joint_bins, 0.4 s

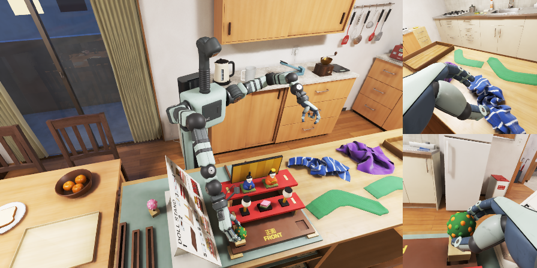R joints 117 4 -13 70 -6 11 59, 743 -296 120, 55 40 -73, 66 -74 9, 38, tips 13 12 105, 20 64 105, 5 61 105, -8 36 47. L joints 154 82 51 107 62 4 -15, 522 400 262, 39 -51 -77, -79 -61 0, 50, tips 13 -8 105, 20 -71 106, 6 -71 106, -8 -34 55. Torso joints 671. Base. Camera 1013 -612 942, -67 40 -62, 54 84 -3

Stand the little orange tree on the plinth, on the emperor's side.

125 127 129 131 131 137 128 70 128 128 128 128 128 128 128 128 128 128 128 128 128 128 128 128 128 128 128 160 128 128 128 128 128 128 128 128 128 128 128 128 128 128 128 128
